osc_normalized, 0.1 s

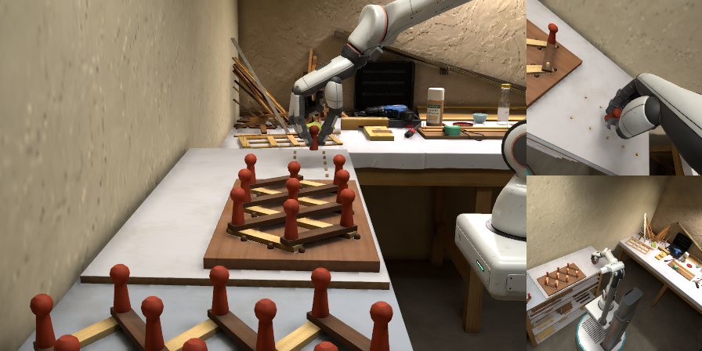R 502 -181 86, 2 -2 -100, 100 -1 2, 4, tips 22 53 176, 34 80 178, 8 76 177, -14 60 80, -31 59 73. Base. Camera 543 1243 363, 5 -97 -25, -100 -6 -1

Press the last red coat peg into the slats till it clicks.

[0.024, 0.140, 0.007, -0.012, -0.008, 0.010, 1.00, 0.000, 0.000, 0.000, 0.000, 0.000, 0.000, 0.000, 0.000, 0.000, 0.000, 0.000, 0.000, 0.000, 0.000, 0.000, 0.000, 0.000, 0.000]
